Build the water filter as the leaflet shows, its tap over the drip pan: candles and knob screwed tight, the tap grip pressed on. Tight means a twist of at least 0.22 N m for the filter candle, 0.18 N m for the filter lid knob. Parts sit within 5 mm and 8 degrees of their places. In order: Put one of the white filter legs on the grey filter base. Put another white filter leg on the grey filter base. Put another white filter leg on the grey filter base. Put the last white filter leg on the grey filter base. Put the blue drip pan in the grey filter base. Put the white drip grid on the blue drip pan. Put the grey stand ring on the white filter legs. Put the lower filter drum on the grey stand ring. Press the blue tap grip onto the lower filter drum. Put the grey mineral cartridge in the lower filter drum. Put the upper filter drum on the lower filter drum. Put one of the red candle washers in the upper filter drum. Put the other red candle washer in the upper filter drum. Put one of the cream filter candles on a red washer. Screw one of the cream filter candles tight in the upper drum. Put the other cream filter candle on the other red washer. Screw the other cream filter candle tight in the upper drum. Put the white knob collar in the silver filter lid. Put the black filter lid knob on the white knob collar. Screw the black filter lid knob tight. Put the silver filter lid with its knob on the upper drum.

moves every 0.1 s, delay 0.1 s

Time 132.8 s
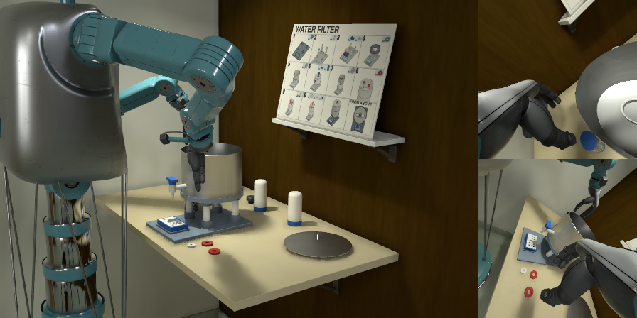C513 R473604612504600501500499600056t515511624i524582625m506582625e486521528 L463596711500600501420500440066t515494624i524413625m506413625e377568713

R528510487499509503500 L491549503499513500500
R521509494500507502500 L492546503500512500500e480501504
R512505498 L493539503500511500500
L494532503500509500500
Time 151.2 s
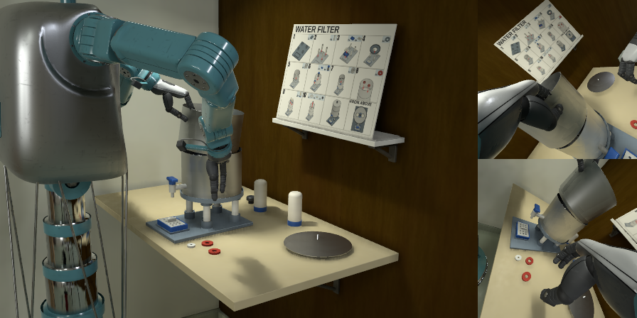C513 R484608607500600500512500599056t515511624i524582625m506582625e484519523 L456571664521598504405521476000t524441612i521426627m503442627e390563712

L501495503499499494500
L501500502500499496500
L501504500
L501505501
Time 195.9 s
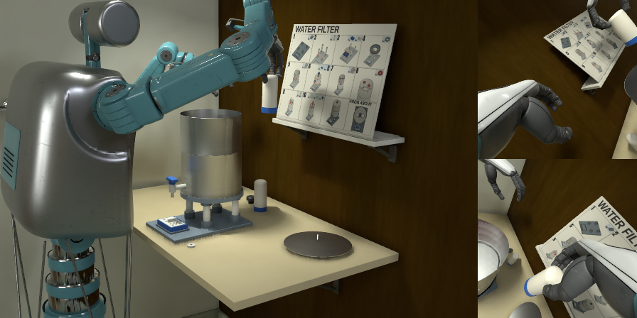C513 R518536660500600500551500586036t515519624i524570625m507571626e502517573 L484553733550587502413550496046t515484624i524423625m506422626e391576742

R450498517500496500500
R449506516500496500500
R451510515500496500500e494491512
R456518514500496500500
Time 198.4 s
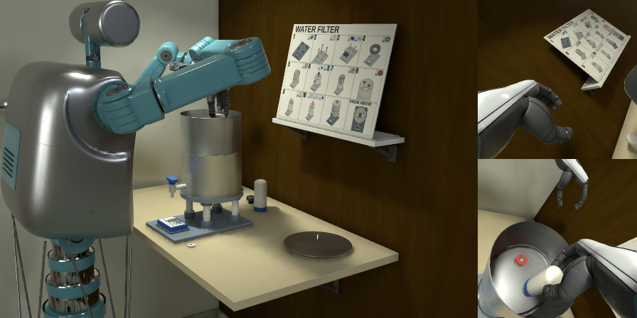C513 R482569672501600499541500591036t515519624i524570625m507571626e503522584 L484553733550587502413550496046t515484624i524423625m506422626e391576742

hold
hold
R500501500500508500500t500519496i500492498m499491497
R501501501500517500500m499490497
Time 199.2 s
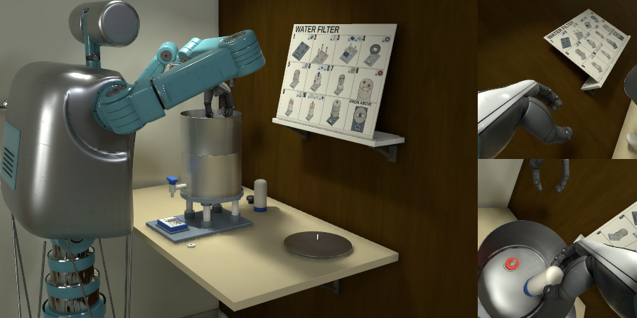C513 R482570672500600499576501565036t514519624i525569625m506571625e500518591 L484553733550587502413550496046t515484624i524423625m506422626e391576742

R501501499499541500500
R501501499500538499500
R500500499500524499500
hold
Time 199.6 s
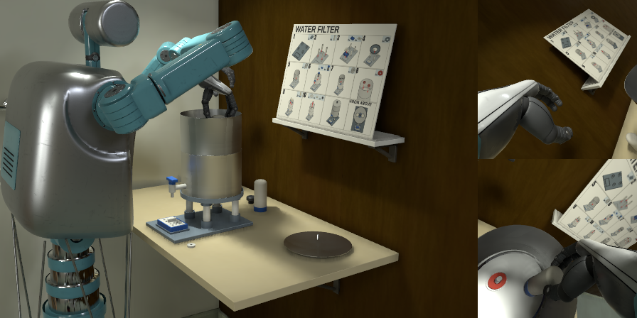C513 R483570672500600498599501514036t514519624i525569625m506571625e492513604 L484554733550587502413550496046t515484624i524423625m506422626e391576742

hold
R500501500500500500500
Rt502515497i499494499m500492498
Rt501505500i500498500m500497500
Rt500499500i500501500m500501500
Rt500499500i500501500m500501500
Rt500498500i500502500m500502500
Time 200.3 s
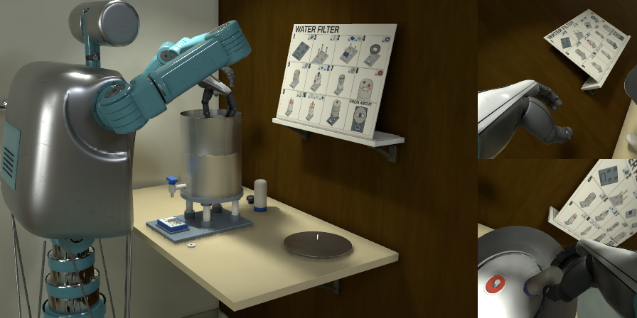C513 R483570672500600498599500511038t515518624i525570625m506572626e491513606 L484553733550587502413550496046t515484624i524423625m506422626e391576742

Rt500498500i500502500m500502500
R500500500500497500500t500496500i500504500m500504500
R499499500500479500500t500497500
R499499499501458500500t500499500i500504500m500503500
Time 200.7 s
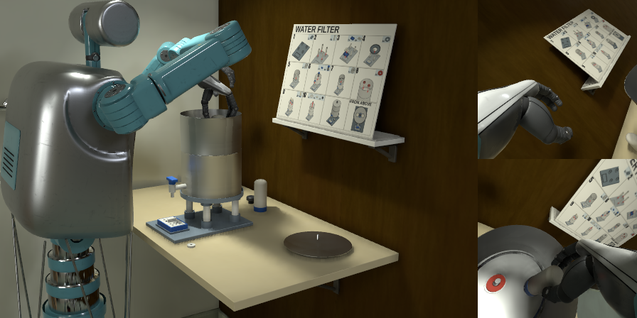C513 R482570672500600498599501516045t514515624i525574625m506575626e491513605 L484554733550587502413550496046t515484624i524423625m506422626e391576742

R499499498502448501500t500501500i499503500
R500498498502447501500t501502500
R500499499501447501500e519522458
R500500500500447501500
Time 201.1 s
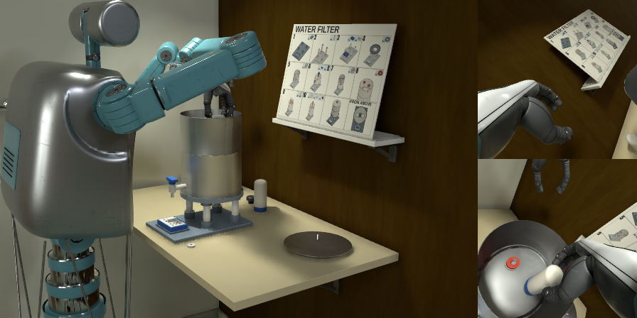C513 R482569671500600499562500579047t515515624i524577625m506577626e501518589 L484553733550587502413550496046t515484624i524423625m506422626e391576742

R500499500501448500500
R501499501501451501500
R501499501501468501500
R501500501501487500500
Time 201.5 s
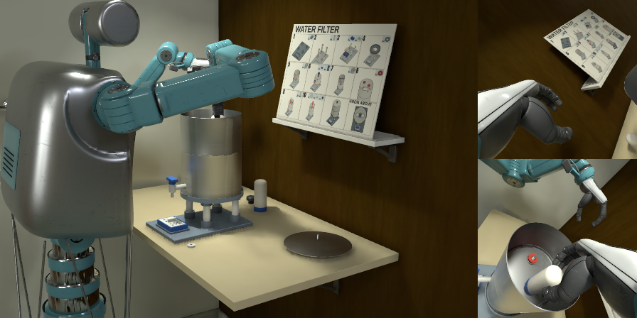C513 R482569672500600500495500600046t515516624i524577625m506577626e506529579 L484553733550587502413550496046t515484624i524423625m506422626e391576742

hold
hold
Rt500503500i500498500m500497499
Rt500505500i500495500m500494499
Rt500505500
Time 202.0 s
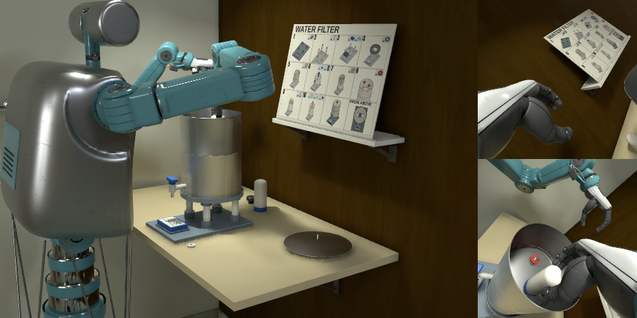C513 R482569672500600500489500599046t515516624i524577625m506577626e506531579 L484553733550587502413550496046t515484624i524423625m506422626e391576742

Rt500501500i500495500m500495500
Rt500499500i500495500m500501500
R500500500500503500500t500504500i500499500m500499500
R500500500499520500500t501513498i499497499m500496499
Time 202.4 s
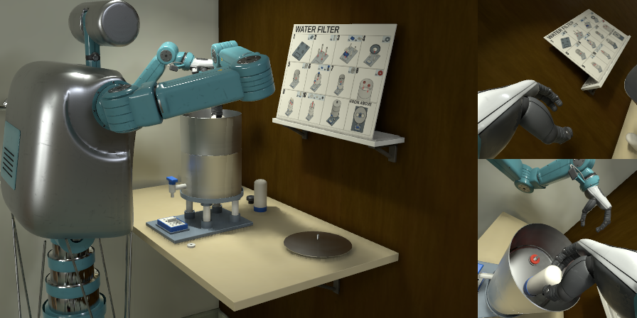C513 R482569672500600500489500599040t515518625i524572625m506572625e506531579 L484553733550587502413550496046t515484624i524423625m506422626e391576742

R499500499499539500500t501514498i499497499m500495499
R499500500500550500500i499495499
R499500501501553500500t502513497i499493499m500494498e485469525
R500500501500554500500t502514497i499492499m500492498
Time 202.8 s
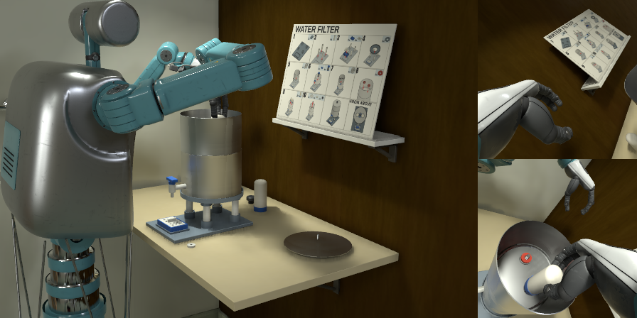C513 R482569671500600499536501593037t514521624i524573625m506573625e504523582 L484553733550587502413550496046t515484624i524423625m506422626e391576742

R500499500500555500500t503516496i499492498
R499499500500555499500t503517496i499491498m500492497
R499499500500554499500
R499499500499537499500
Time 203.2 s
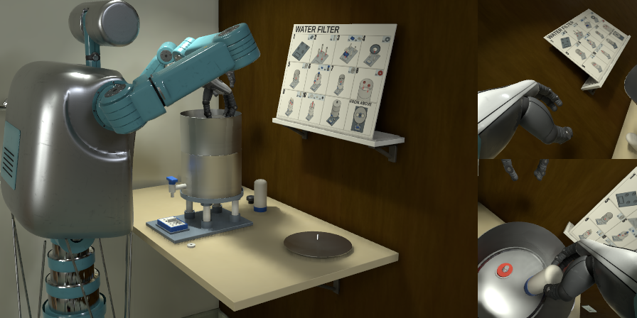C513 R482569671499600500592500539036t515521624i524572625m506572625e495513598 L484554733550587502413550496046t515484624i524423625m506422626e391576742

R499499500499515500500
R500499500500503500500
hold
Rt502514497i499493498m500493498
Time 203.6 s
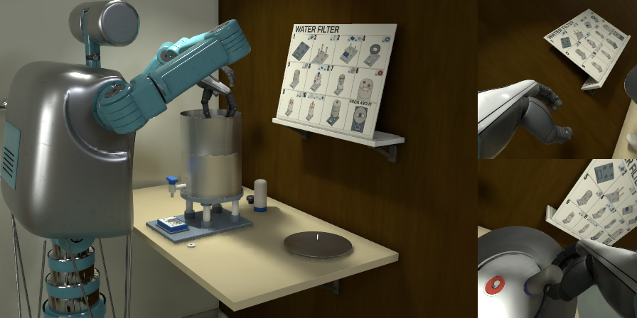C513 R482569671500600500600500507036t515521624i524572625m507572625e491512606 L484553733550587502413550496046t515484624i524423625m506422626e391576742

Rt501506499i499497499m500497499
Rt500499500i500501500m500501500
Rt500499500
Rt500499500i500502500m500502500
Rt500498500i500502500m500502500
R500500500500499500500t500497500i500503500m500503500
R500500500500484500500
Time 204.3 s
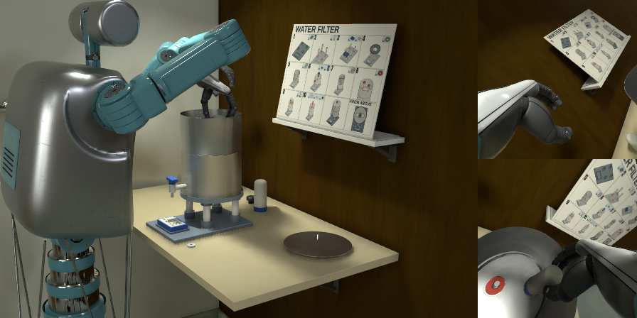C513 R482569672500600500600500507042t515518624i524575625m507575625e491512606 L484553733550587502413550496046t515484624i524423625m506422626e391576742

R500501500500464501500i500502500e515503471
R500501499500453501500m500501500
R500500499500450500500
R500500500500449500500
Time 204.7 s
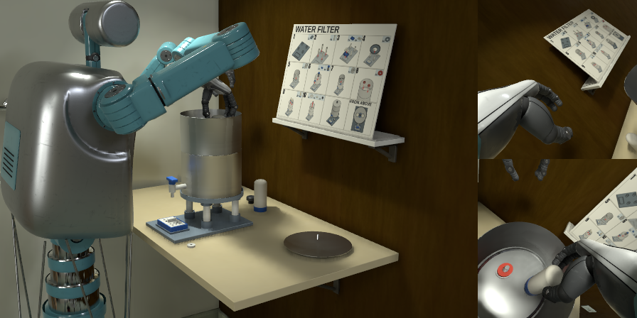C513 R482569672500600500583501556046t514516624i524577625m507577625e496514596 L484553733550587502413550496046t515484624i524423625m506422626e391576742

R500500500500450500500
R501500499501450501500t501500500
R501500500501451501500
R501500500501466500500
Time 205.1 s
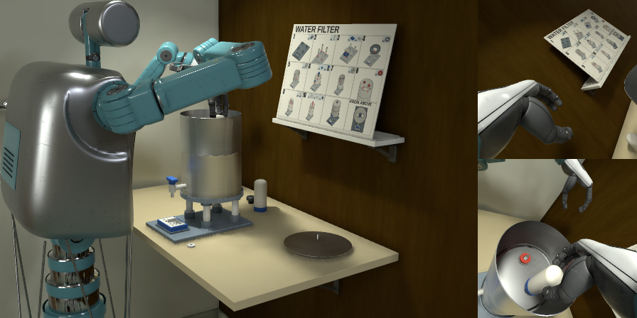C513 R482569671500600500523500597046t515516624i524577625m507577625e504524581 L484553733550587502413550496046t515484624i524423625m506422626e391576742

hold
hold
R500500500500500501500
hold
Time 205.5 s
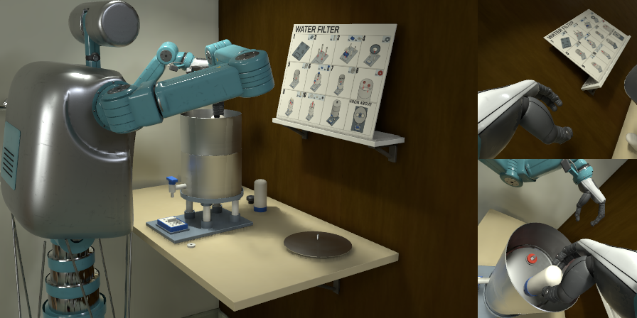C513 R482569671500600500503500600046t515516624i524577625m507577625e506529579 L484553733550587502413550496046t515484624i524423625m506422626e391576742

hold
Rt500502500i500499500m500499500
Rt500505500i500495500m500495500
hold
Rt500505500i500495500m500495500
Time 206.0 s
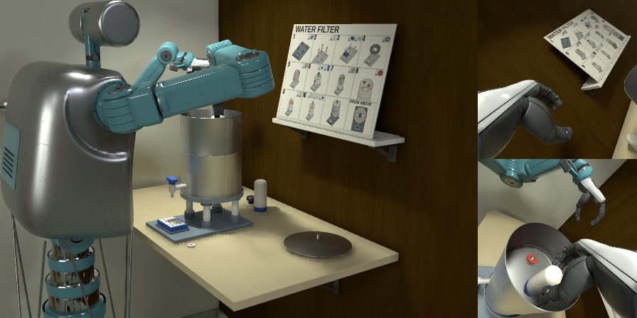C513 R482569672500600500502500600041t515519624i524574625m507575625e506529579 L484553733550587502413550496046t515484624i524423625m506422626e391576742

Rt500499500i500495500m500498500
R500500500500503500500t500502500i499499500
R500500500499520500500t500510498i499497499m500496498e495485504
R500501500499539500500t501518497i499494499m500493498
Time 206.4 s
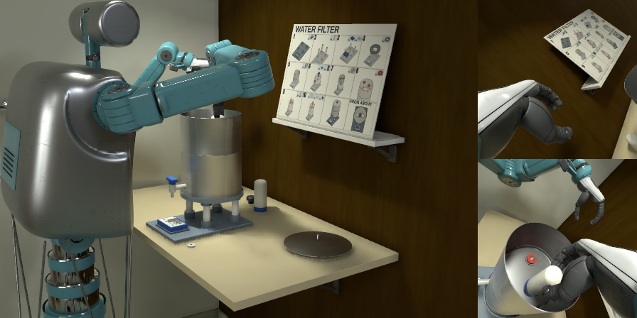C513 R482569672499600500508500600039t515519625i524572625m507573625e506529579 L484554733550587502413550496046t515484624i524423625m506422626e391576742

R500500500500549499500t502519496i499492499m499492498
R500500500500551499500i499491498m499491498
R500500501500550500500t502518496i499490498m499490497
R500500501500550500500
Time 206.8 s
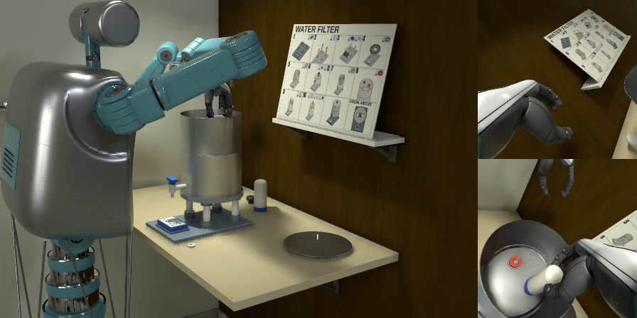C513 R482569671500600500570500571036t515521624i524572625m506573625e501518587 L484553733550587502413550496046t515484624i524423625m506422626e391576742

R500500500500551500500e476482541
R500499500500547499500
R499499500500529499500
R499499500500511500500
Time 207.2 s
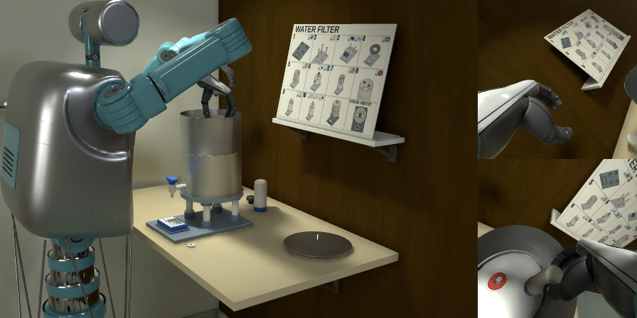C513 R482569672500600500599500511036t515521624i524571625m506572625e492511603 L484553733550587502413550496046t515484624i524423625m506422626e390576742

hold
hold
hold
hold
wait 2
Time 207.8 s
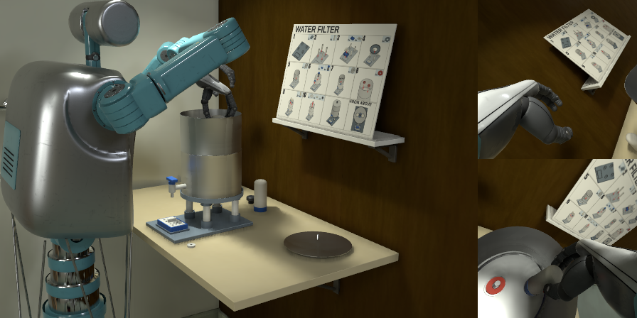C513 R482569672500600500600500507037t515520624i524572625m506573625e490511606 L484553733550587502413550496046t515484624i524423625m506422626e390576742

hold
Rt501509498i499495499m500495499
Rt500499500i500499500m500499500
Ri500501500m500501500
Rt500499500i500502500m500502500
Rt500499500i500502500m500502500
R500499500500497500500t500497500i500503500m500502500
R500500500500480500500i500503500m500503500
R500500500500461500500t500497500i500503500
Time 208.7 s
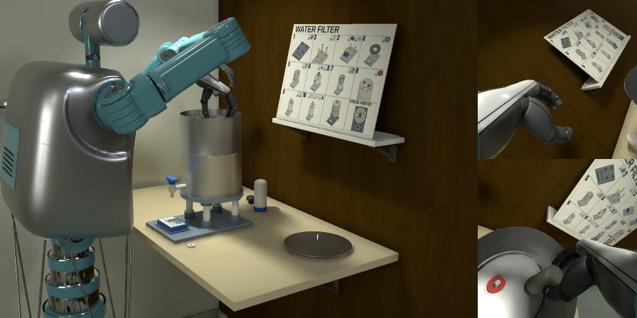C513 R482569672500600500599500512043t515518624i524575626m506576625e490511605 L484553733550587502413550496046t515484624i524423625m506422626e390576742

R500501499500451500500m500501500
R500501499500450500500t500499500
R500500500501450501500
R500500500500450501500i499500500
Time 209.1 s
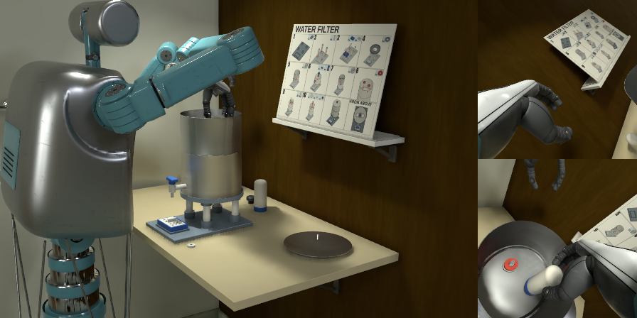C513 R482569672500600499568500573047t515516624i524578626m506578625e499516591 L484553733550587502413550496046t515484624i524423625m506422626e390576742

R501500499500450501500e513524472
R501500500501453501500
R501500501501470501500
hold
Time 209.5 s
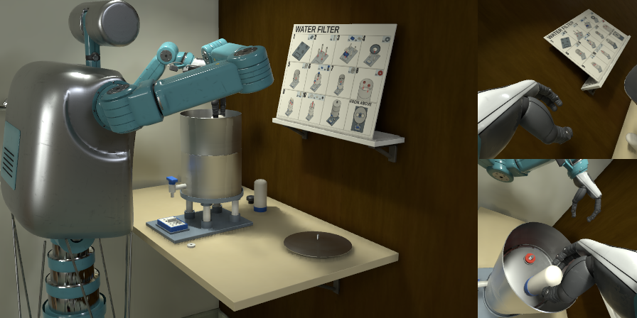C513 R482569671500600500506500600047t515516624i524578626m506577625e505526579 L484554733550587502413550496046t515484624i524423625m506422626e391576742

hold
R500500499500500500500
hold
R500500500
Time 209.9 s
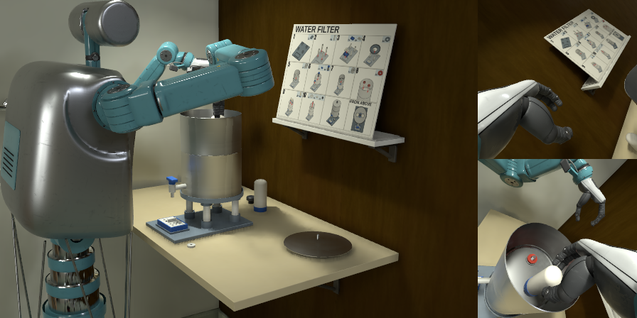C513 R482569671500600500502500600047t515516624i523578626m506577625e506528579 L484553733550587502413550496046t515484624i524423625m506422626e391576742

hold
hold
R500501500
hold
hold
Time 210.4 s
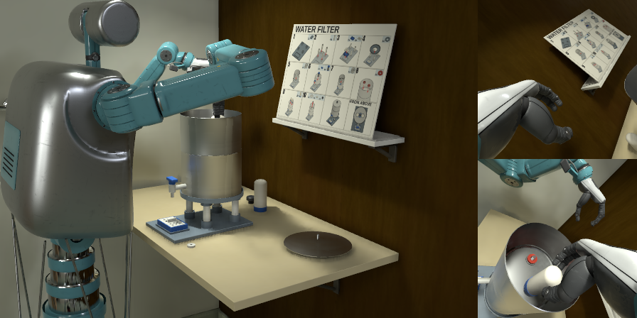C513 R482569672500600500502500600047t515516624i523578626m506577625e506528579 L484553733550587502413550496046t515484624i524423625m506422626e391576742

hold
Rt500505500i500495500m501495500
hold
Rt500505500i500495500m500495500
Rt500499500i500495500m500495500
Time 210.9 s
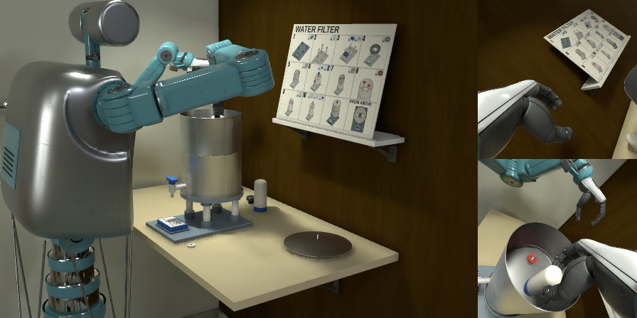C513 R482569672500600500502500600040t515519625i524573626m507573626e506528579 L484553733550587502413550496046t515484624i524423625m506422626e391576742

Rt500499500i500495500m500499500
R500500500500504500500t501507499i500497499m500497499
R500501500500521500500t501516497i500496499m500495498
R500501499499539500500
R499500500500548500500i499495499m499494498
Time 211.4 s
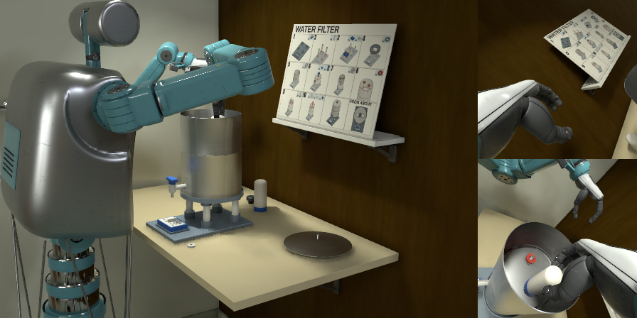C513 R482569672500600500515500599038t515519624i524571625m507572625e505526579 L484554733550587502413550496046t515484624i524423625m506422626e391576742

R500500501500550499500t502515497i499492498m499491497e484472529
R500500500500550499500t502516497i499491498m499490497
R500499500500551500500t503518496i499491498m500490497
R500499500500551500500
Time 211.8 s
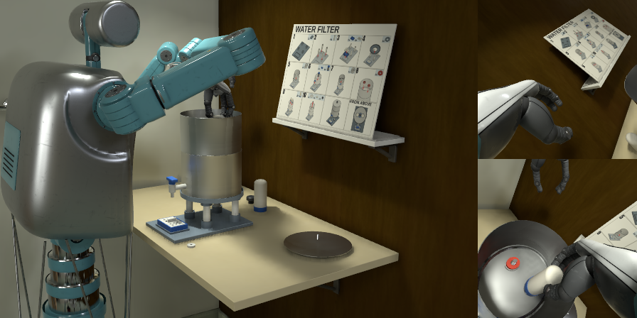C513 R482570672500600500576500565036t514520624i524571625m506572625e499516591 L484554733550587502413550496046t515484624i524423625m506422626e391576742

R499499500500547500500t502519496
R499499500500529499500
R499499500500511499500
R499499499500502500500
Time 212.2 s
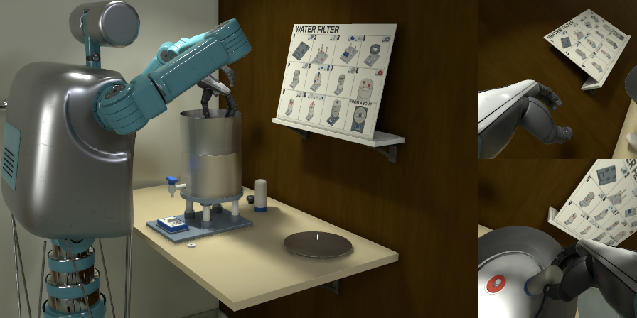C513 R482570672500600500600500508036t515521624i524571625m506572625e491512605 L484554733550587502413550496046t515484624i524423625m506422626e391576742

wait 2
Rt501512498i499494499m500493498
R500499500t500503500i500499500m500498500
Rt500499500i500501500m500501500
Rt500499500i500501500m500501500
Rt500498500i500502500m500502500
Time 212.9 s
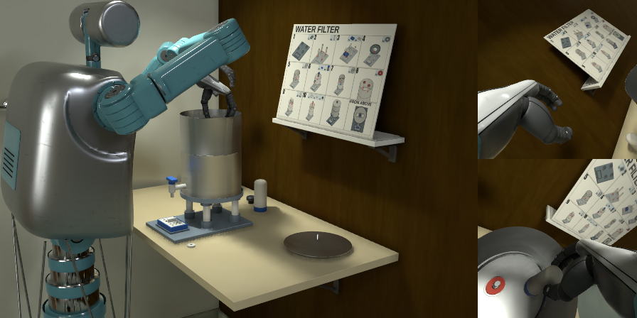C513 R482569672500600500600500507039t515519624i525573626m507574626e490512606 L484553733550587502413550496046t515484624i524423625m506422626e391576742

R500500500500497500500t500498500i500502500m500502500
R500500500500479500500t500497500i500503500m500503500
R500501500500461500500e517504469
R500501499500452500500i499502500
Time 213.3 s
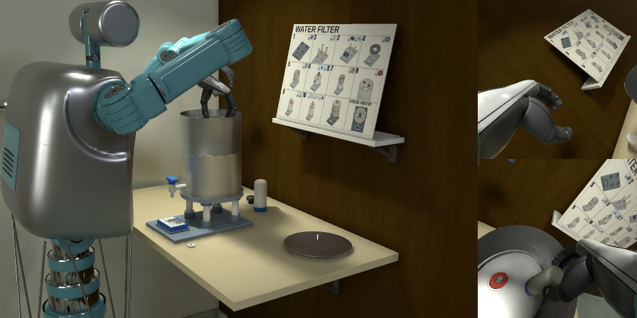C513 R482569672500600500596500527044t515517624i525576626m507577626e492512603 L484554733550587502413550496046t515484624i524423625m506422626e391576742

R500501499500450501500
R500501500500450501500
R501500500500450500500i500501500
R500500500500450500500
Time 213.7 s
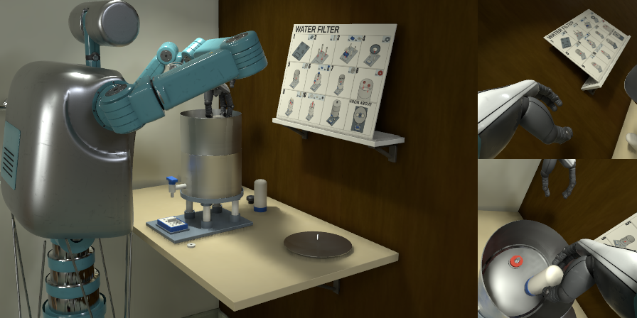C513 R482570672500600499554501584046t515516624i524577626m507578626e501518587 L484554733550587502413550496046t515484624i524423625m506422626e390576742

R500500500501453501500
R501500500501470501500
hold
hold
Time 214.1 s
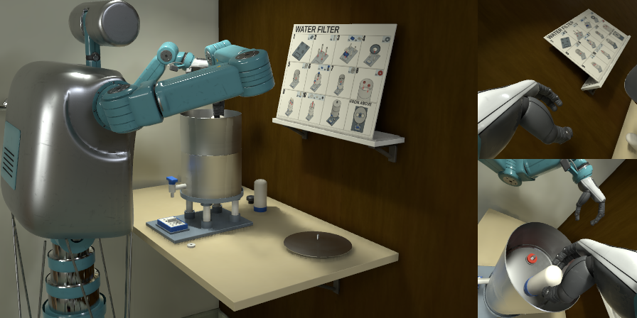C513 R482569671500600500502500600047t515516624i524577626m507578626e506528579 L484554733550587502413550496046t515484624i524423625m506422626e391576742

hold
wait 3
R500501500
hold
hold
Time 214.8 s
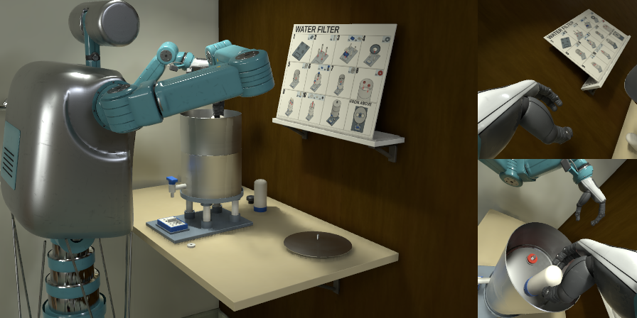C513 R482570671500600500503500600047t515516624i524577626m507578626e506528579 L484553733550587502413550496046t515484624i524423625m506422626e391576742

hold
Rt501505500i500495500m500494500
hold
Rt500505500i500494500m500494500
Rt500499500i500494500
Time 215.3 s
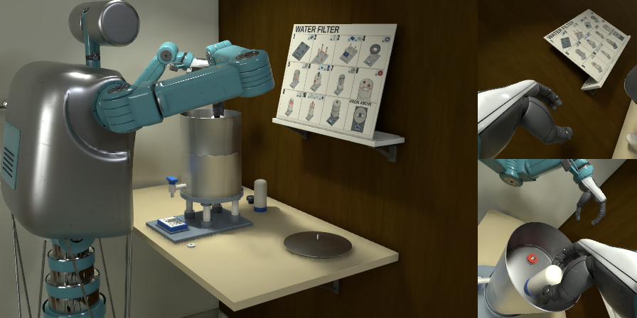C513 R482570671500600500503500600039t515519624i524573626m507573626e506528579 L484553733550587502413550496046t515484624i524423625m506422626e391576742

Rt500499500i500494500m500499499
R500500500500503500500t501507499i499497499m500496498
R500500499499520500500t501516497i499496498m500493497e495485504
R500500499499539500500t502521496i499493498m500491498
R499499500500548500500i499492498m499491498
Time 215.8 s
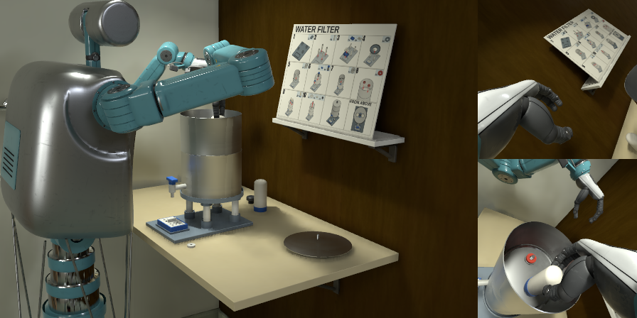C513 R482570671500600499515501599037t515519624i524571625m507572625e505526579 L484554733550587502413550496046t515484624i524423625m506422626e391576742

R500499500501550500500i499491498m499490497
R500499500500550499500
R500499500500551499500e477477541
R500499501500551500500
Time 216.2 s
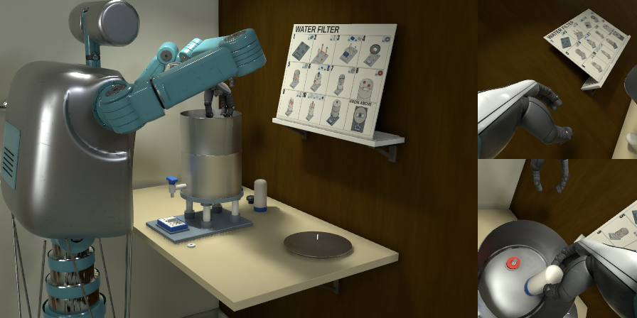C513 R482570671499600500576501565036t515521624i524571625m506572625e499516591 L484554733550587502413550496046t515484624i524423625m506422626e390576742

R500499500500547500500
R499499500500529499500
R499499500500511499500
hold
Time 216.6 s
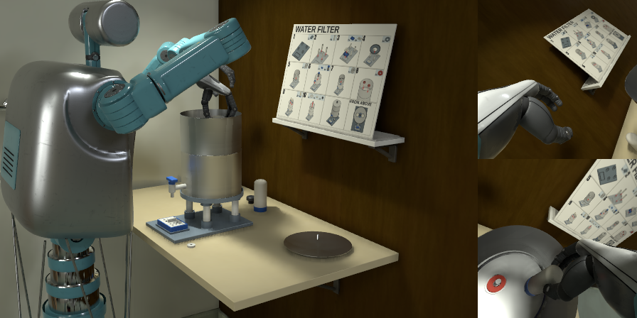C513 R482570672500600500600500508036t515521624i524571625m506572625e491511605 L484554733550587502413550496046t515484624i524423625m506422626e390576742

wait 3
R500498500
R499498500
hold
hold
Rt500509498i499495499m500495499
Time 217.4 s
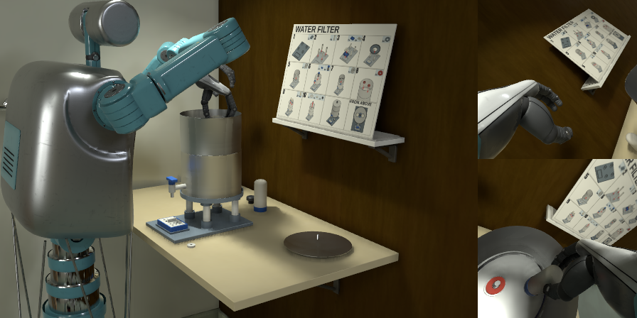C513 R482570672500600500600500507037t515520624i524572625m506572626e490511606 L484554733550587502413550496046t515484624i524423625m506422626e390576742

Rt499500500i500499500m500499500
Rt500499500i500501500m500501500
Rt500499500i500502500m500502500
Rt500498500i500502500m500502500
R500499500500497500500t500497500i500502500m500502500
R500500500500479500500t500496500i500503500m500503499
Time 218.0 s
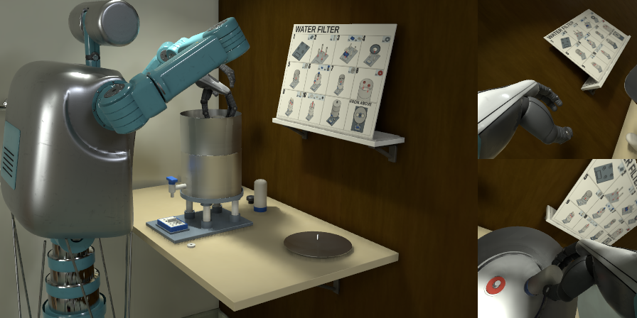C513 R482569672500600500600500507041t515518624i524574625m506575626e490511606 L484553733550587502413550496046t515484624i524423625m506422626e390576742

R500500500500461501500
R500501499500452501500
R500501499500450500500e521516460
R500500500500450500500t500501500
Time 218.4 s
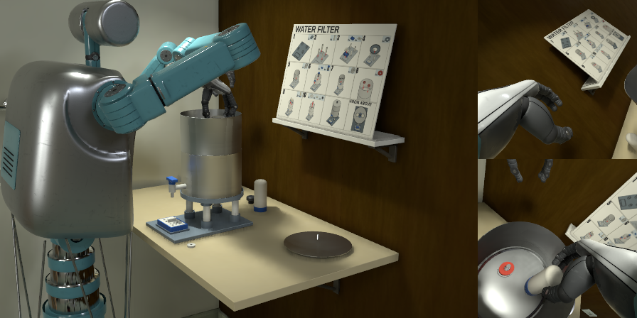C513 R482569671500600500581500559047t515515624i524577625m506578625e497514595 L484553733550587502413550496046t515484624i524423625m506422626e390576742

R500500500500450500500
R501501500500450501500
R501501500501453501500
R501500500501470501500
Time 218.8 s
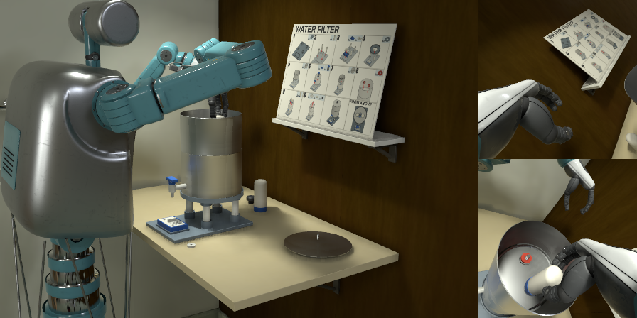C513 R482569671500600499520501598046t515516624i524577625m506578625e504523581 L484553733550587502413550496046t515484624i524423625m506422626e390576742

hold
hold
hold
R500500500500500500500
hold
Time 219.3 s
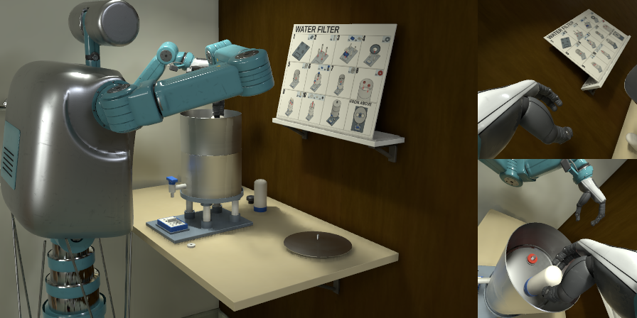C513 R482569671500600500502500600046t515516624i524577625m506578625e506528579 L484553733550587502413550496046t515484624i524423625m506422626e390576742

Rt500505500i500495500m500496500
hold
Rt500505500i500495500m500496500
Rt500499500i500495500m500496500
Ri499498500m500496500
Rt500501500m500501500
